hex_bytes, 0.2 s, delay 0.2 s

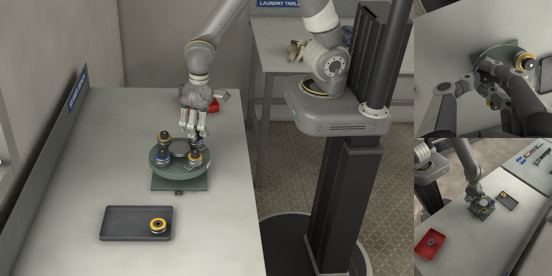R -17 813 1223, -2 100 -7, -33 -7 -94, 20, tips 0 -18 175, 30 0 171, 0 26 179, -30 -1 171. Camera 949, 1 57 82, 100 -2 0

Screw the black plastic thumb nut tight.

80480D7F87F57A6C70F7F800800800800800800800800800800800800
